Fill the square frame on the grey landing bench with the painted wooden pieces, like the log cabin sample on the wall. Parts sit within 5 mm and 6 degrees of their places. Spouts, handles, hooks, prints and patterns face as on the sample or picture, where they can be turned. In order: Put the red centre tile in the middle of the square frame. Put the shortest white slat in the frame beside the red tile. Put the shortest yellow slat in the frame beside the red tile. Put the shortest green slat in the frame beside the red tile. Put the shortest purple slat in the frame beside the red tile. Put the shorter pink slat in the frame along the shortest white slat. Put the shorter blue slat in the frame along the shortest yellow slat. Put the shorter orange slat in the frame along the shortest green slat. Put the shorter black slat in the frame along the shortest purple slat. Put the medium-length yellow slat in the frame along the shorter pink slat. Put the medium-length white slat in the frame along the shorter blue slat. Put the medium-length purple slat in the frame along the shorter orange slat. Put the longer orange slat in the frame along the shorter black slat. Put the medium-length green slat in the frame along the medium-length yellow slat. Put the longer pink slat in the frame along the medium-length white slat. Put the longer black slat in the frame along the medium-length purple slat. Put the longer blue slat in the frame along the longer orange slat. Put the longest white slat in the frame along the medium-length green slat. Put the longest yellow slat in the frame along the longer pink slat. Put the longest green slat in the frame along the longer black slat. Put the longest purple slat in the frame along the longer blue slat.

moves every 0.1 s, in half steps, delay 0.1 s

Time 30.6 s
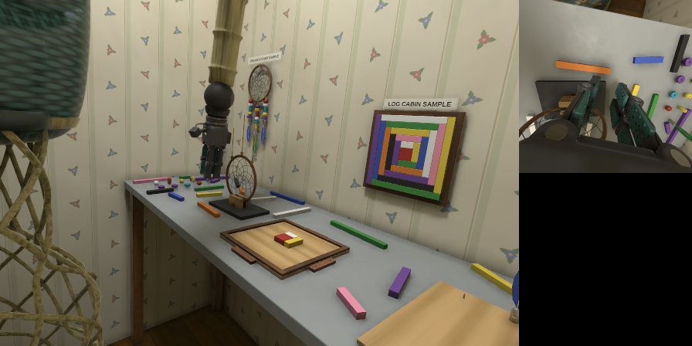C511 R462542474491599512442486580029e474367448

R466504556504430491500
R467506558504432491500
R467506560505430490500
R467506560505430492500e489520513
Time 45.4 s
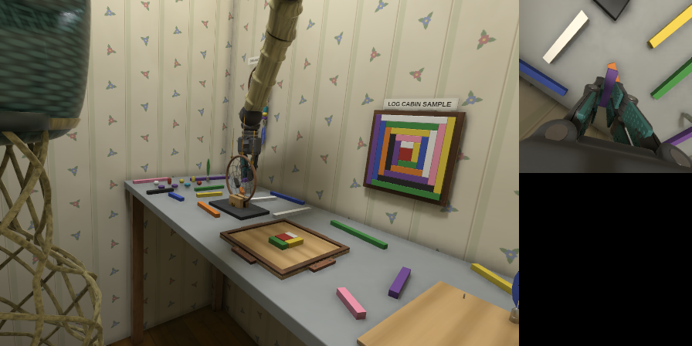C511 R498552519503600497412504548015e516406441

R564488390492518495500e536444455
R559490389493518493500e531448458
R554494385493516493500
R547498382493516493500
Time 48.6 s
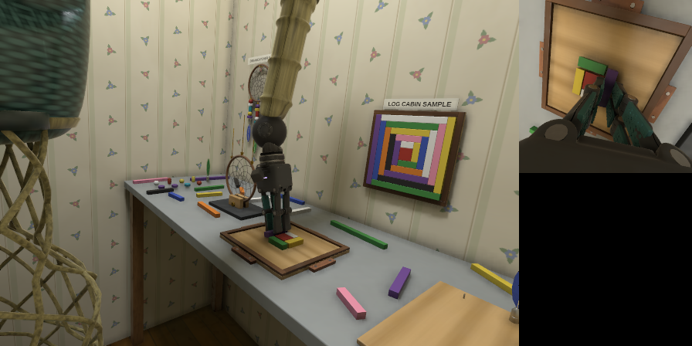C511 R516562417516597480440526576015e518386432

R502504499
R500502500500500500513
hold
hold
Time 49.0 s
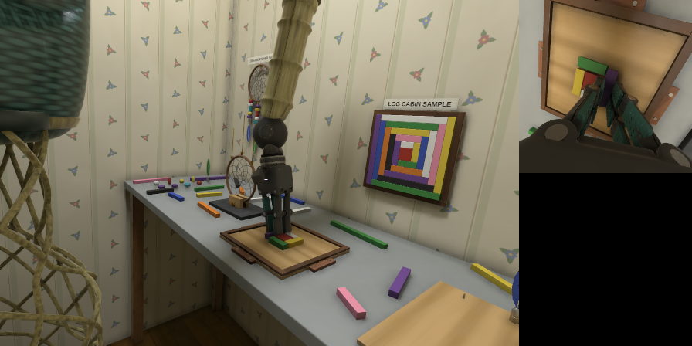C511 R517563417516597481440525576026e519387432

hold
R499494498
R498480497
R505470481498492501500
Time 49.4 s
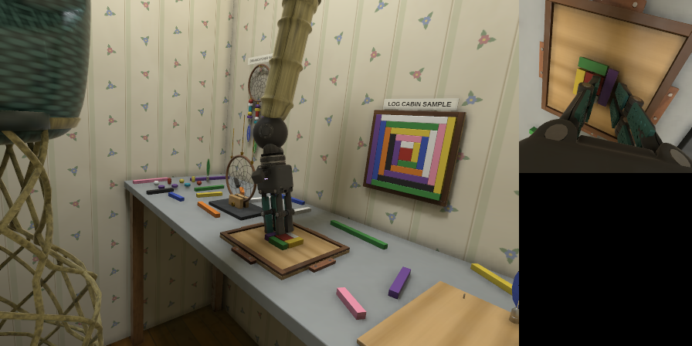C511 R516561416516597480440525576029e519385431

R522468440498474508500
R537476403498458513500e582478403
R547490389503446517500e602488375
R548498391504442518500e597496368
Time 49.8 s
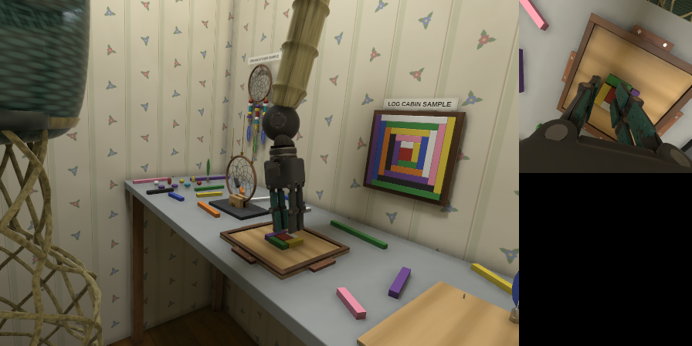C511 R524556399513598485419520555029e533380413

R545500397506440517500e587500362
R544502403507438515500
R543506401507440515500
R544508403507444512500
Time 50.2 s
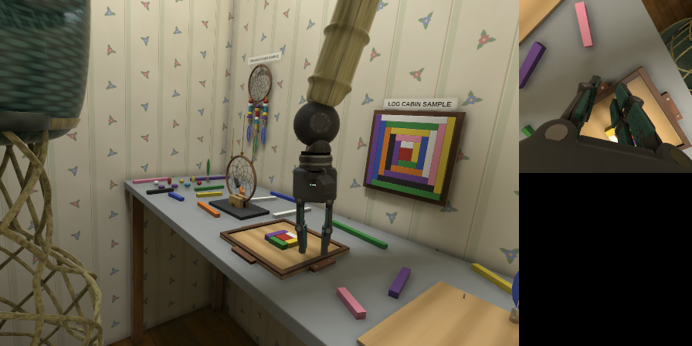C511 R534557377506600494401507514029e550380383

R546510402508448509500
R542510407507454507500
R530508430505470504500
R517506459501484502500
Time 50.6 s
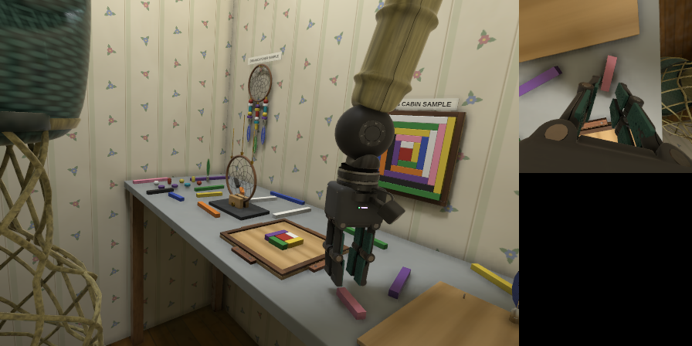C511 R543559358501600501402501482029e558382352

R508502486500492500500
R502500499
hold
hold
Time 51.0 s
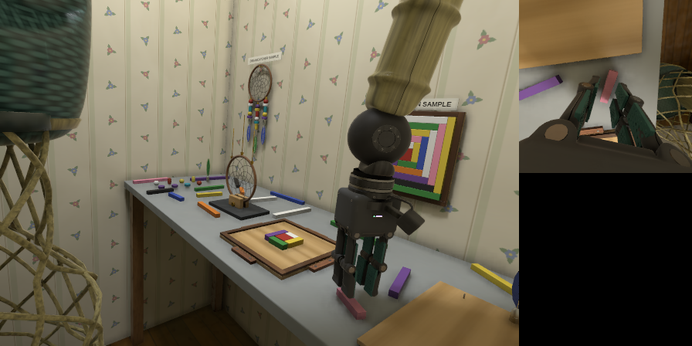C511 R544559356500600501402501478029e558382349

R498508497
R497516495e508518486
R495520496499502498500e510524482
R495518499e509522485
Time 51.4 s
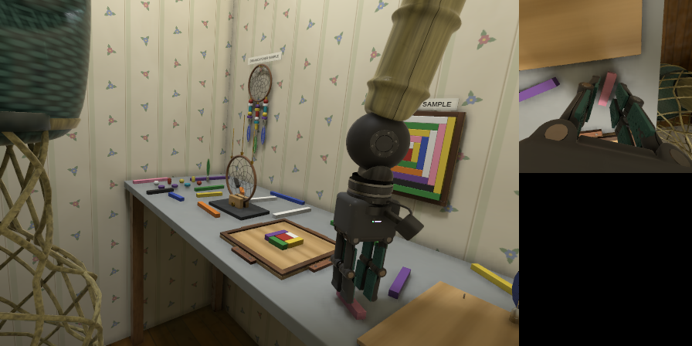C511 R543562355501600501402501479029e560386347

R496514500e507518489
R497510499e505510490
Re503508486
R500502500500500500471
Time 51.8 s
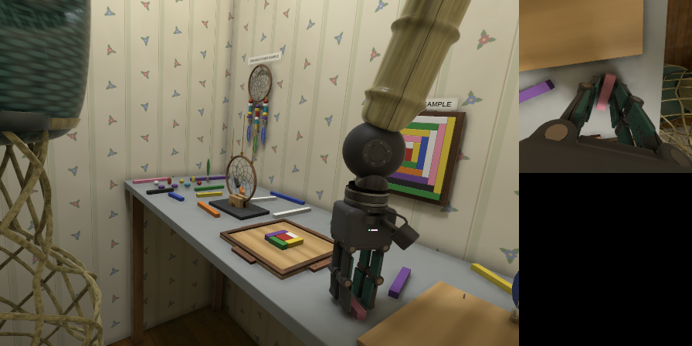C511 R543565355501600501402501479029e561389344

hold
hold
R498498501
R498496501e499498494
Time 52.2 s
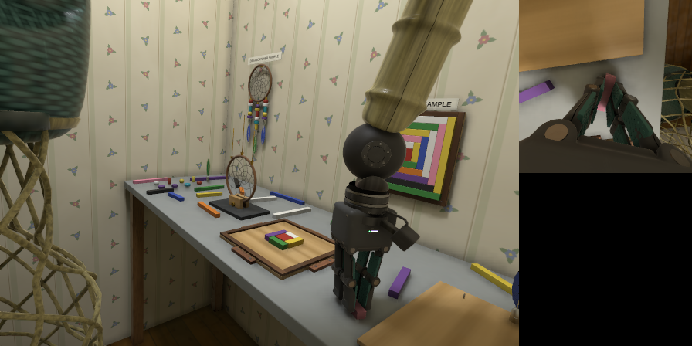C511 R543565355501600501402501479015e561389344

R498486504e495488489
R496474512498498501500e492476498
R490466546498492504500e485466552
R483466580495484508500e476462611
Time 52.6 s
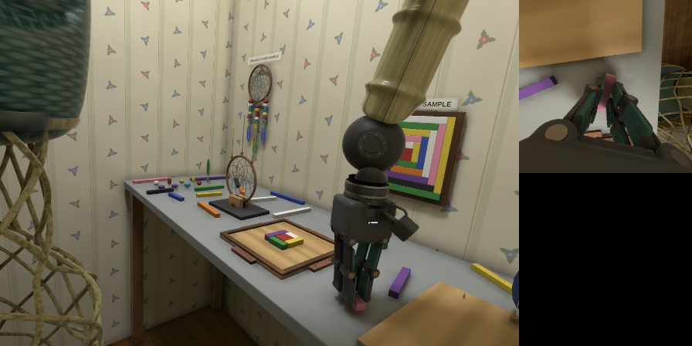C511 R542560359500600500403500477015e559384346

R481472596494480509500e469468641
R479480592495482510500e461476648
R482486581496482509500e451484654
R485492575496482509500
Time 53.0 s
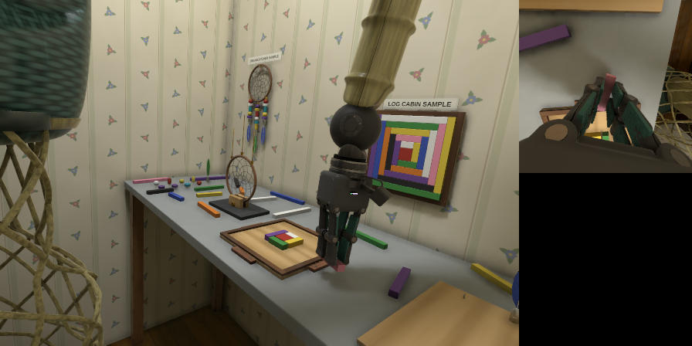C511 R538556378493600495407492464015e550378379

R486494574496482509500
R485496575496484509500e418502653
R483496576496482509500e405510652
R483498580495482510500e403514637
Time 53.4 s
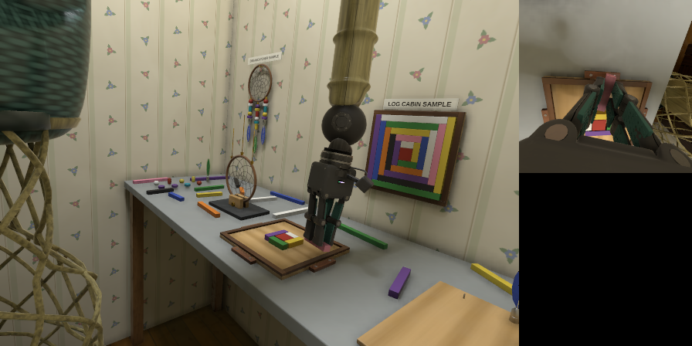C511 R535555394487599491414484452015e533379412

R483500588496480512500e402522623
R481506596497480511500e402528612
R482512586498484508500e421532586
R487514559499490505500e452530553
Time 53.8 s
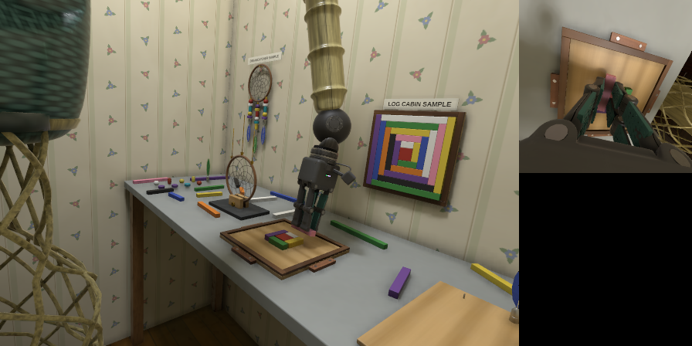C511 R531557414481597486423476441015e512385436

R493514530500496504500e485518521
R499508510e501508502
Re505500497
hold
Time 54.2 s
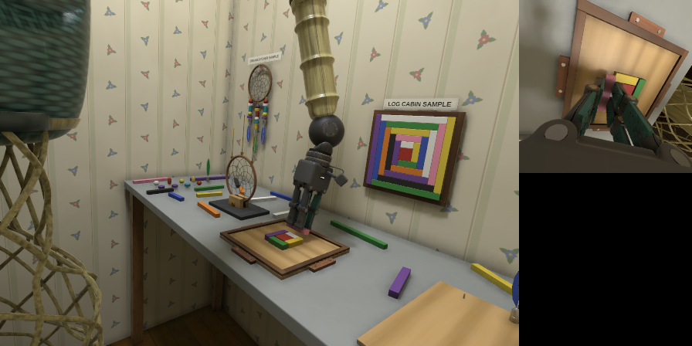C511 R530559418479597485424475440015e510387439

hold
hold
R501508497499498498500
R500516496
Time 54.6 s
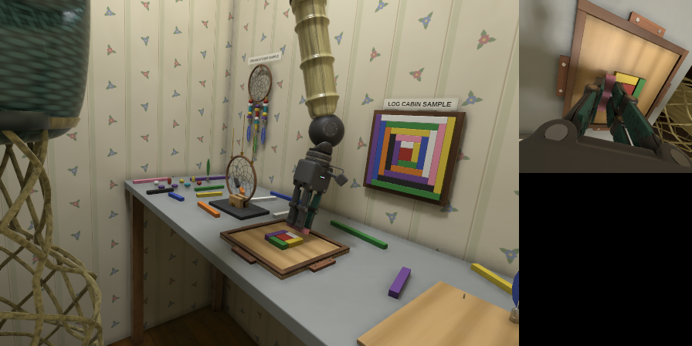C511 R530559418480597485425475439015e510388440

R498516497
R496512498
R495510496
R496506498
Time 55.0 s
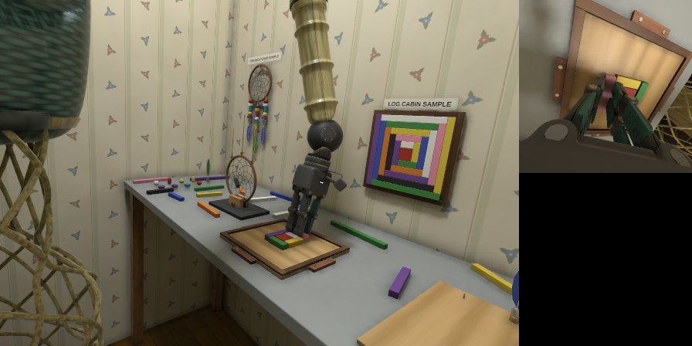C511 R529562417480597485425475439015e511390440

R497504499
R497502499500500500513
hold
hold
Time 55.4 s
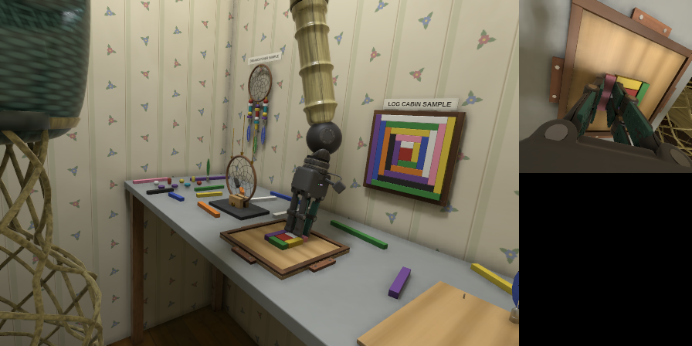C511 R529563417480597485425475439028e512391440

hold
R500496500
R499484503e493488500
R488472507e482474502
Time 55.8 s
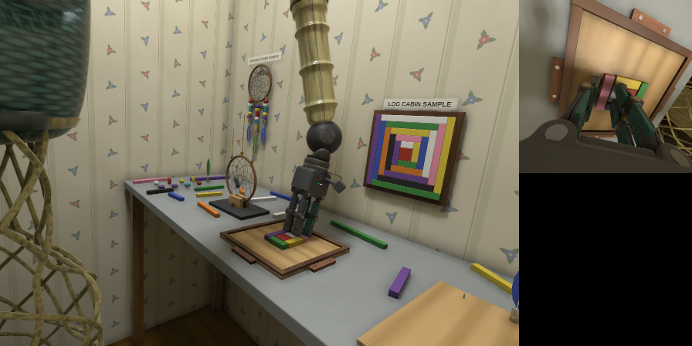C511 R529562417480597485425475439029e511390440

R446466531e454464516
R402468555502500499500e432458527
R385480568508498490500e458454507
R386494570516496481500
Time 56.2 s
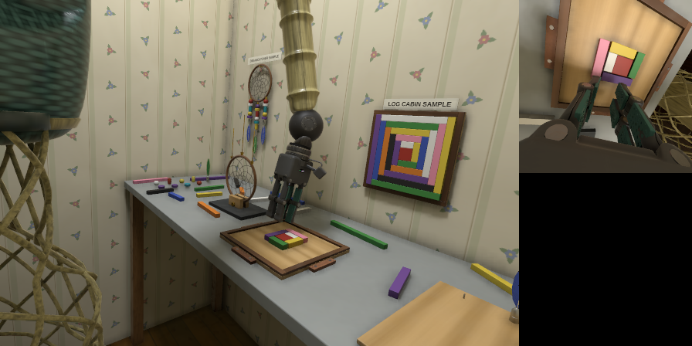C511 R515556425482597486425477439029e503383443

R390504569520496476500
R396506571520496476500e598510433
R398504574517496485500e543524478
R395504581509496495500e462518537
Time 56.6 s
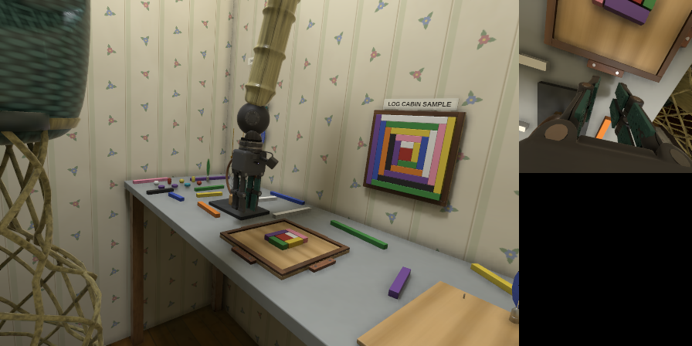C511 R489556442499600500424500434029e511380435

R389506584502494499500e404510570
R389506584500494500500e380504576
R395506581501496502500e392508561
R397506584501496502500e439518537
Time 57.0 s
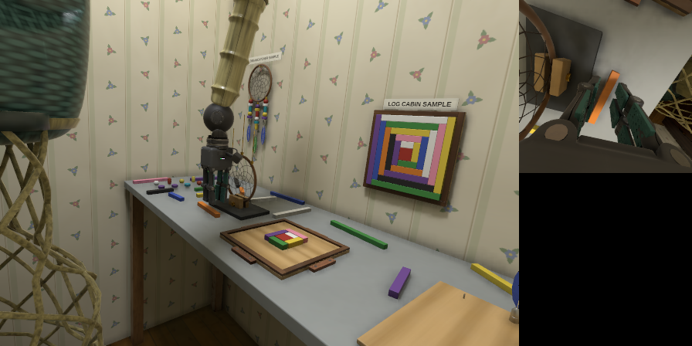C511 R465558460500600501427501432029e487382450

R398506586501494502500e484532519
R400506585e510544513
R404504584501496502500e499544517
R411504580e479538522
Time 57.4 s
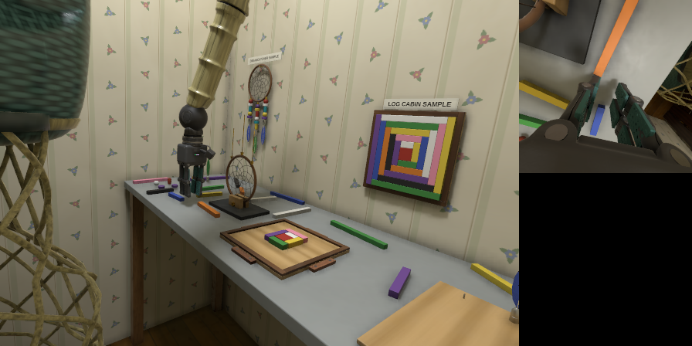C511 R444559478500600500429500429029e484390455

R430502562e476530519
R454504540e482520513
R481502519e494512506
hold
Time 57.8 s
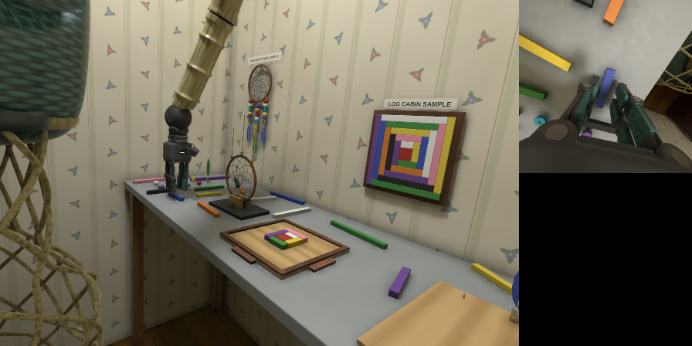C511 R433559488500600500430500429029e481395458

hold
R500500500
hold
R501508502
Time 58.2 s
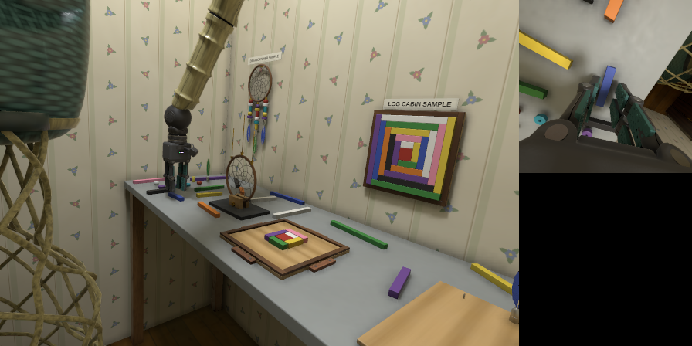C511 R433559488499600501430500429029e481395458

R503514501
R502518499
R500520500502498499500
R498516501
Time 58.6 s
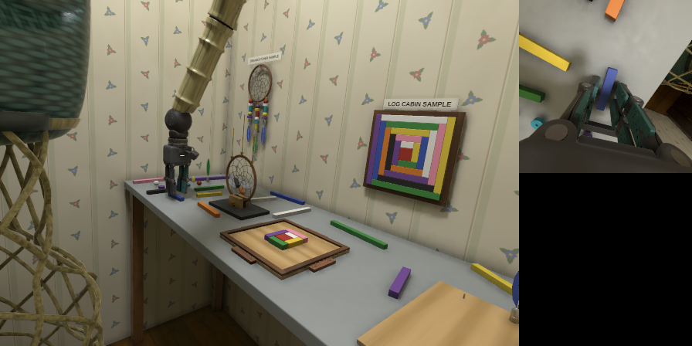C511 R433563488499600501430500428029e479398459

R500510500
R502506499
R500504500500500500471
hold
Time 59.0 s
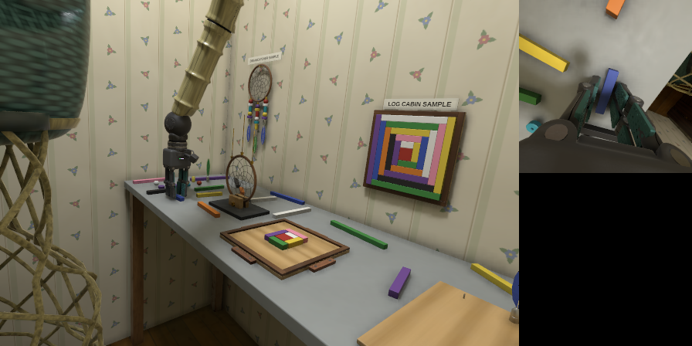C511 R433565488500600501430501428027e478399460

hold
hold
R502498499
R502488496500502500500
R507476493500504500500
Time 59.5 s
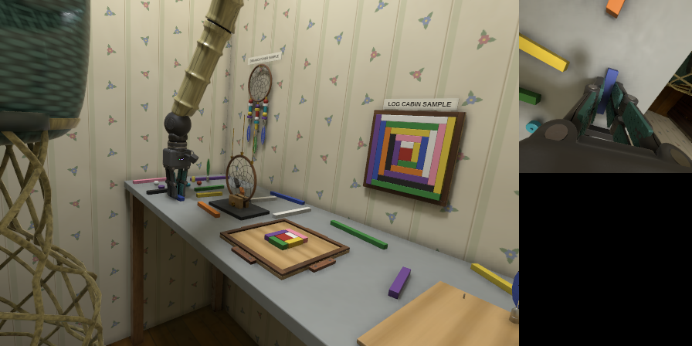C511 R433565488500600501430501428015e478398459

R540470462501516502500e522456479
R579470426502530503500e532438469
R597474410503538505500e555446459
R597480413503542505500e588468449
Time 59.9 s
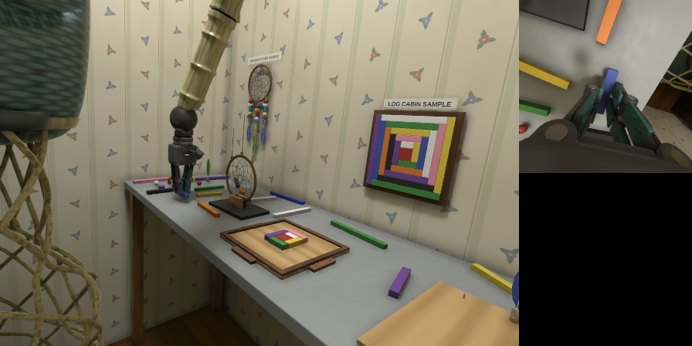C511 R444558478498600503420501440015e485387453

R584486423503542505500e622494435
R575490431501540506500e638512423
R570492434501540506500e639520413
R570494434501540506500e634526402
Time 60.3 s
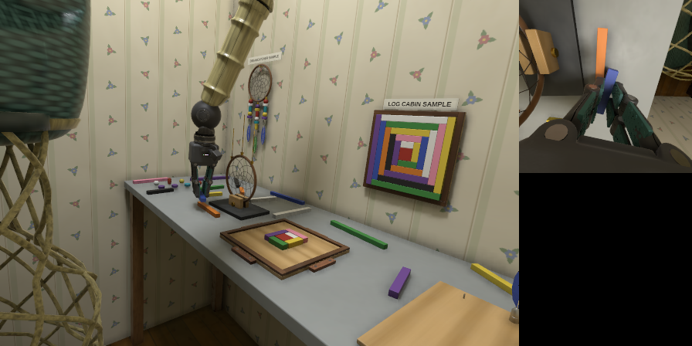C511 R463555462495600507406498467015e514389437

R571494436503542505500e630528390
R573496435502544508500e621528379
R573498432502544508500e610526372
R575498431501544509500
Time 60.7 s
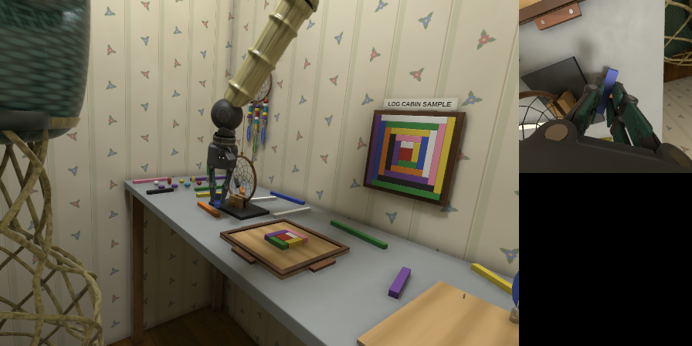C511 R478554447493599511400493499015e541395411

R577496430501546509500
R578498429501546509500
R584500423500548512500e564516344
R592502416500550512500e550508340
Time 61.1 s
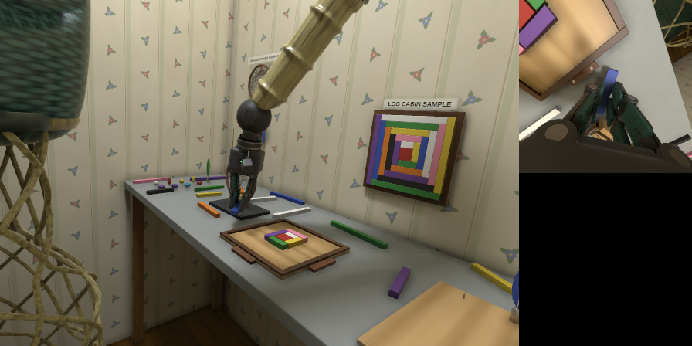C511 R493554434490599514405487528015e555398386

R593504415500550512500e536502344
R594506412498548513500
R592508416497542511500
R588510421498536508500
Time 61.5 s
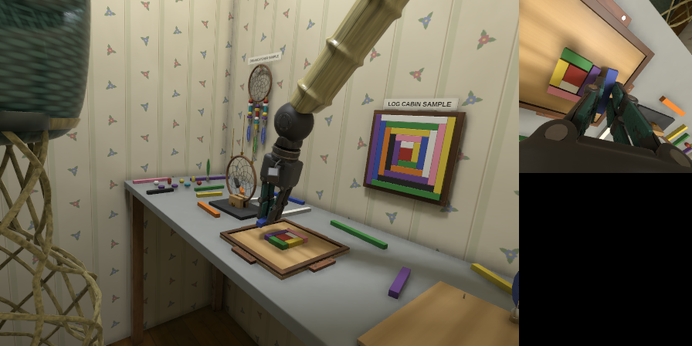C511 R516555413486597519426477563015e563398346

R570514438497526507500e497482453
R546514460498516504500e496486490
R525510483498508501500e498494501
hold
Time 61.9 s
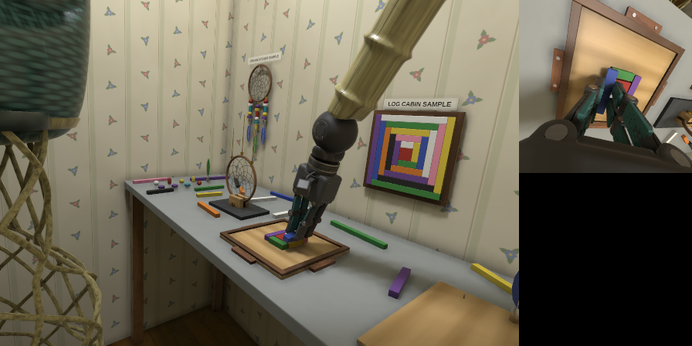C511 R530558401485597521440474575015e563395339

hold
hold
hold
hold
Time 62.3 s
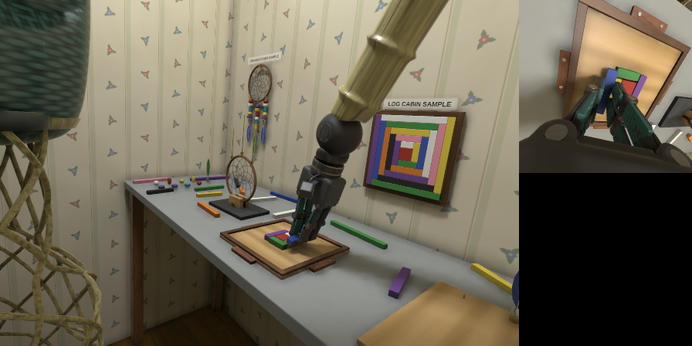C511 R530558401485597521440474576015e563395339

R497498502
hold
hold
R498508501
